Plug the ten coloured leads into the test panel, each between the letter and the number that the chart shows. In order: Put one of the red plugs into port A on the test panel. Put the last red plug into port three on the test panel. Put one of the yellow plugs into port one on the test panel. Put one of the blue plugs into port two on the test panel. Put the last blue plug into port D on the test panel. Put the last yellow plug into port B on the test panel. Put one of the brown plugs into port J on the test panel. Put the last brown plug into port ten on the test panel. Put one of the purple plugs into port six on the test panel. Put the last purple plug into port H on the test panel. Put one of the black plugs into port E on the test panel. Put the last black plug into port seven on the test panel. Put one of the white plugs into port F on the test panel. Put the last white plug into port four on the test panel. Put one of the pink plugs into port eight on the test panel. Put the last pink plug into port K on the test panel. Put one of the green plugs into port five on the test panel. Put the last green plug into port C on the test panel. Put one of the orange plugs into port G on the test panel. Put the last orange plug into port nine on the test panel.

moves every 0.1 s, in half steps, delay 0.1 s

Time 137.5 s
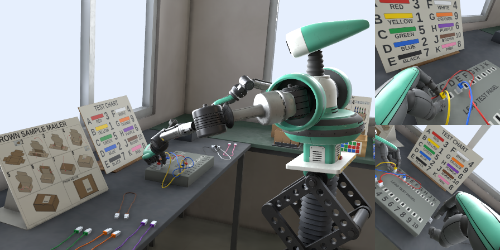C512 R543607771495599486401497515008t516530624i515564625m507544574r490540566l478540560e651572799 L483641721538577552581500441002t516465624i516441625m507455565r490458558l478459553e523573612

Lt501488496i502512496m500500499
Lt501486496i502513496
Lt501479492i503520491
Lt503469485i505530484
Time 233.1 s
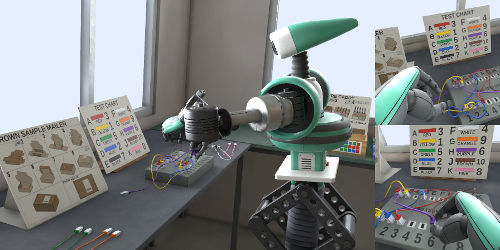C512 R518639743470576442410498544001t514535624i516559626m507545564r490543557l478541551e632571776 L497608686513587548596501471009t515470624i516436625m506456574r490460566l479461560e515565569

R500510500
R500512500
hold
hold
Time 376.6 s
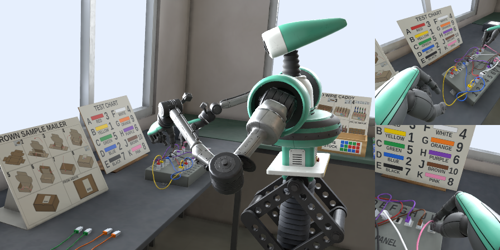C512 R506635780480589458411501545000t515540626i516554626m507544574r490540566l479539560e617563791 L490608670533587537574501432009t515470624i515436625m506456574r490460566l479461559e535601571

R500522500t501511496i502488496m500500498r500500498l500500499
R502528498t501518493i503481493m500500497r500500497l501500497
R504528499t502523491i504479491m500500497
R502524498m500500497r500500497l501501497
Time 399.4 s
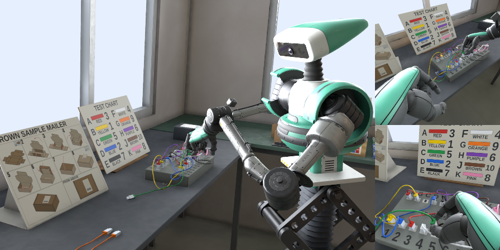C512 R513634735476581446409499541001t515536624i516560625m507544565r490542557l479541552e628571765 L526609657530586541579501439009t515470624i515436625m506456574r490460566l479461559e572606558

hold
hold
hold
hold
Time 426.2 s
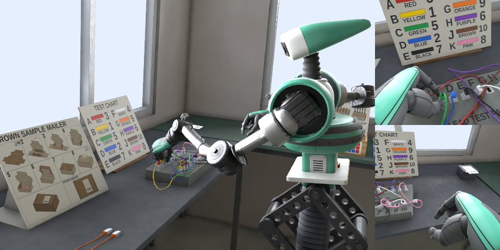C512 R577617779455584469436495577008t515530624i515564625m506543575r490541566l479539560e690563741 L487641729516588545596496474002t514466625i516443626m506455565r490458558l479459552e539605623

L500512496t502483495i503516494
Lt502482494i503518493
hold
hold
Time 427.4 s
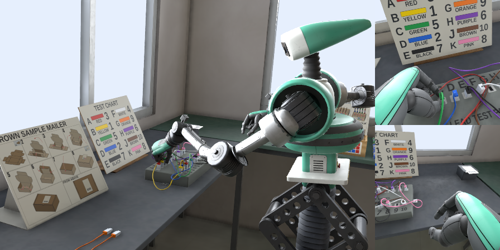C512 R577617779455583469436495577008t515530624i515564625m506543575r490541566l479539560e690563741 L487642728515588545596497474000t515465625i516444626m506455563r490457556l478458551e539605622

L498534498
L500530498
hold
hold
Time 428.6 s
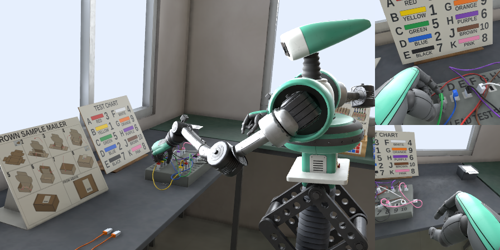C512 R577617779455584469436495577008t515530624i515564625m506543575r490541566l479539560e690563741 L487642728516588544596496474008t515470624i515437625m506457572r490460565l479461558e539605623

L496446485m500499504l500500502
L494422483t500499500m500500501r500500499l500500499e478482485
L496414487m500500499r500500498e475476491
L499420492m500500498e480474500
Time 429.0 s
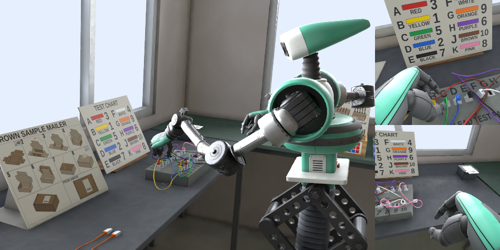C512 R576617779455584468436495577008t515530624i515564625m506543575r490541566l479539560e690563741 L486632726516588545597496474011t515471624i515435625m506456577r490460568l479461562e537604620

L500438496m500501498l500500499e485480504
L500456500
L500480500
hold
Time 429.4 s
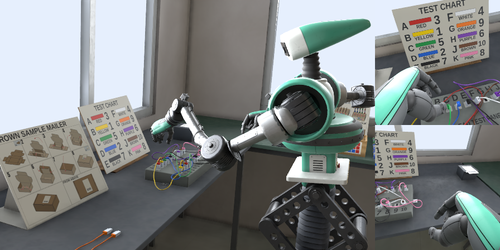C512 R577617779455584468436495577008t515530624i515564625m506543575r490541566l479539560e690563741 L485619725516588544597496474009t515470624i516436625m506456575r490460566l478461560e533600620

hold
hold
B500502501
B501508504
B502516510
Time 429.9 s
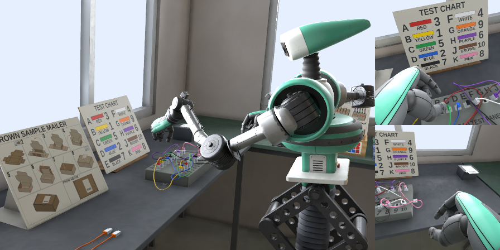C512 R576617779455583468436495577008t515530624i515564625m506543575r490541566l479539560e690563741 L485618725516588544597496474009t515470624i516436625m506457574r490460566l478461560e533599620

B503525516
B504534521
B504543526
B505550530
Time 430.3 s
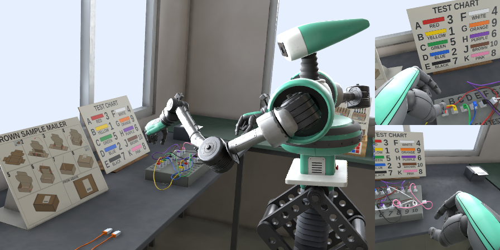C512 R569618771456583467434495575008t515530624i515564625m506543575r490541566l479539560e682563735 L480618714514588545597496477009t515470624i516436625m506457574r490460566l478461560e530599609

B505557535
B506562538
B505567542
B506570543
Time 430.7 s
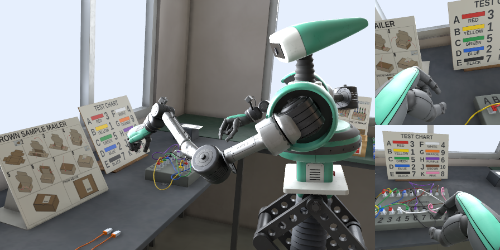C512 R546618743460583462426495568008t515530624i515564625m506543575r490541566l479539560e664563720 L463618677510588546599496488009t515470624i516436625m506457574r490460566l478461560e525599580

B506573545
B506575546
B506575546
B506574545
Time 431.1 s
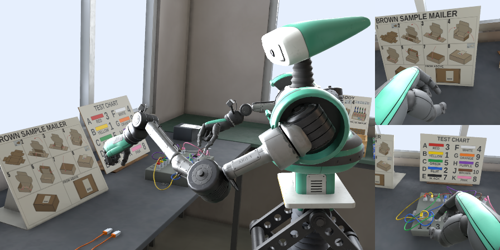C512 R525617711464584458420495559008t515530624i515564625m506543575r490541566l479539560e642563698 L450618636505588547600496498009t515470624i516436625m506457574r490460566l478461560e522599542

B506571544
B505568543
B505564540
B505559536
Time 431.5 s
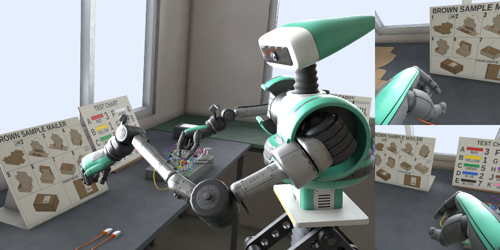C512 R505617671470584454413495548008t515530624i515564625m506543575r490541566l479539560e623563674 L441618587499588547599495511009t515470624i516436625m506457574r490460566l478461560e524599503

B505552532
B505545528
B504537523
B503528517
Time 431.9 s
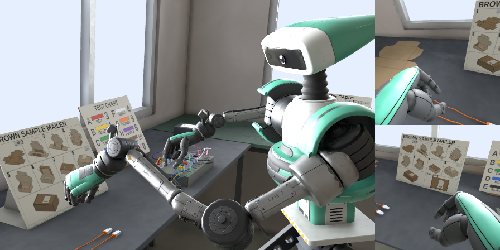C512 R493617635475584451408495539008t515530624i515564625m506543575r490541566l479539560e612563655 L438618544493588547597495522009t515470624i516436625m506457574r490460566l478461560e529599475

B502519512
B502510506
hold
hold
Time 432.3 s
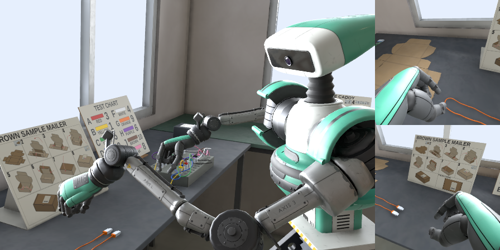C512 R490617622477584451407495535008t515530624i515564625m506543575r490541566l479539560e607563646 L438618530492588547597496526009t515470624i516436625m506457574r490460566l478461560e531599464

hold
hold
hold
hold
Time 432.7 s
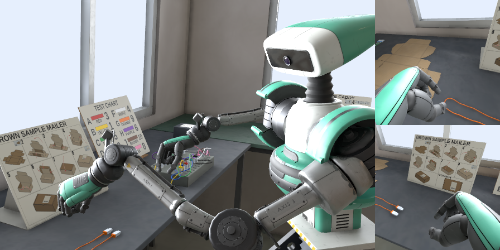C512 R490617623477583450407495535008t515530624i515564625m506543575r490541566l479539560e607563646 L438618531492588546597496526009t515470624i516436625m506457574r490460566l478461560e531599464

hold
R498500500502500500500 L502498498
R489502489511502495500 L510488487498500500500
R479508473521502491500 L518474470
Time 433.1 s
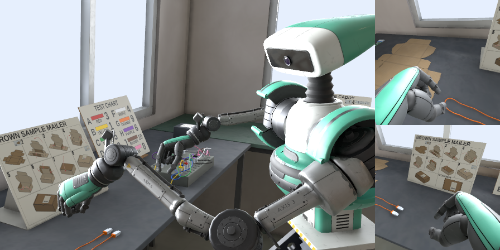C512 R490617623477584451407495535008t515530624i515564625m506543575r490541566l479539560e607563646 L438618531492588546597496526009t515470624i516436625m506457574r490460566l478461560e531599464

R461518455534504484500 L530458449496500500500e506494448
R447524443547506480500 L541450432494502499500e507484426
R437526436555508479500 L548442423492502499500e512482421
R433528435559510477500 L552438420492502499500e517484428
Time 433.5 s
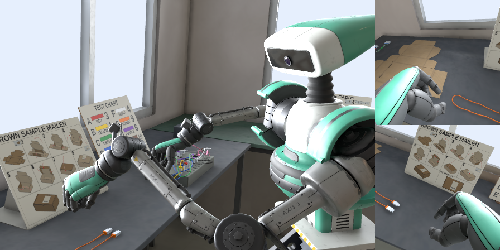C512 R483621616485594471407496536008t515530624i515564625m506543575r490541566l479539560e592563652 L443611521491589544597497526009t515470624i516436625m506457574r490460566l478461560e533598455

R434532433559510477500 L555434418492502499500
R432532433562508475500 L555434416490502499500
R434534431560508473500 L555436414490502499500
R432536429560510471500 L555436412492502497500
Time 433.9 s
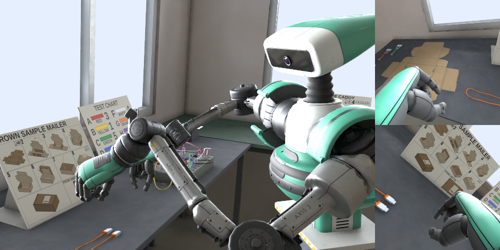C512 R470628604499599511409494540008t515530624i515564625m506543575r490541566l479539560e550559651 L454598505491592539597498525009t515470624i516436625m506457574r490460566l478461560e537596441

R432538429560510469500 L558438408490504497500
R432542429562510467500 L560442405490504499500
R432544429561508467500 L565444401490502499500
R439544436554508472500 L567450398488502499500
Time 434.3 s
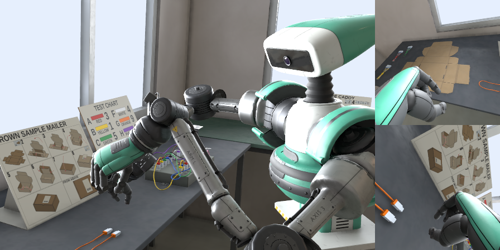C512 R457635592520584550410494544008t515530624i515564625m506543575r490541566l479539560e513561624 L466586486492594533597500524009t515470624i516436625m506457574r490460566l478461560e543592429

R452544448545506477500 L570454394488502499500
R473546470528504485500 L570460392486502498500e569468432
R491544489 L572464392486502498500e590450423
R500528502 L572466392486504496500e604446426
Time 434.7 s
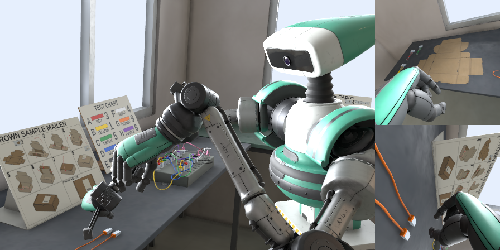C512 R448643581534560572412494547008t515530624i515564625m506543575r490541566l479539560e502572592 L479577464492596526597502524009t515470624i516436625m506457574r490460566l478461560e555587415

L572468392488504499500e606454445
L565472401488502499500
R500502500 L555478414490502499500
L540482436492502497500
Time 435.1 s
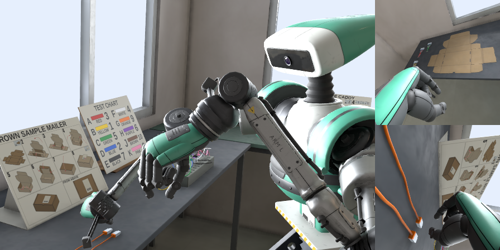C512 R448647581534560573412494547008t515530624i515564625m506543575r490541566l479539560e502574590 L494571443493598517598503522009t515470624i516436625m506457574r490460566l478461560e576578404

L528488457494502497500
L515492478
L505498491
hold
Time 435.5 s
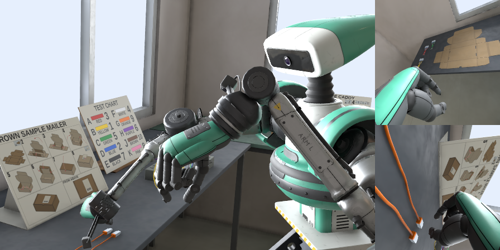C512 R448647581534560572412494547008t515530624i515564625m506543575r490541566l479539560e502574590 L500568433494599513598503521009t515470624i516436625m506457574r490460566l478461560e584577402

L500500500
R502500500i500499500
R502512500t501504499i501495499m500500499r500500499l500500499
R504526500t500501500i500499500r500499500
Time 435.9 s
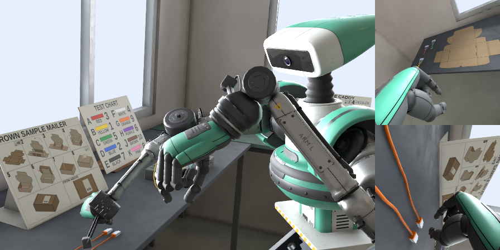C512 R448647581534560572412494547008t515530624i515563625m506543575r490541566l479539560e502574590 L500568432494599513598503521009t515470624i516436625m506457574r490460566l478461560e584577402

R504532500t500505499i500496499r500500499
R502530500t500499500i499501500r500500501
R500526500l501500500e502512484
R502524500t500498501e500510484
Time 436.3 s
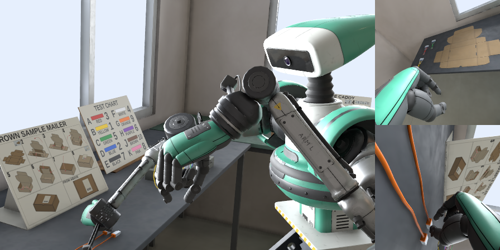C512 R448652582535560572412494547003t515533624i516560625m506543574r490540566l478539559e503578588 L500568432494599513598503521009t515470624i516436625m506457574r490460566l478461560e584577402

hold
R502508500
Rt503499501
Rt504498501i500501501
Rt503502500i500499500
Rt503505500i501496500
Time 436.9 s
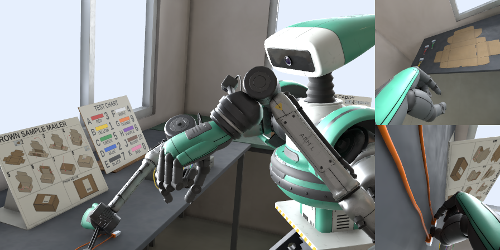C512 R448655581534560573412494547005t512533624i515562625m506543574r490540567l479539559e503579586 L501568432494599513598503521009t515470624i516436625m506457574r490460566l478461560e584577402

R502504502i501495500
Rt503506500
Rt502504500i501493500
Rt502506498i501494498r500500499
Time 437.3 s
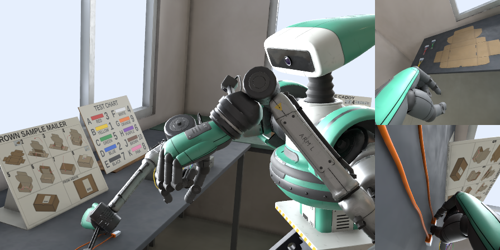C512 R448655581534560573412494547001t513535625i515561626m506543574r490540567l479539559e503579586 L500568432494599513598503521009t515470624i516436625m506457574r490460566l478461560e584577402

R502502500t503511496i502489496m500500497r500500497l500500498
R502486500t504515494i503484493
R500464498498498500500t503514495m500500497r500500497l501500497
R495432495500492500500t502512496i502487495m500500497r500500497
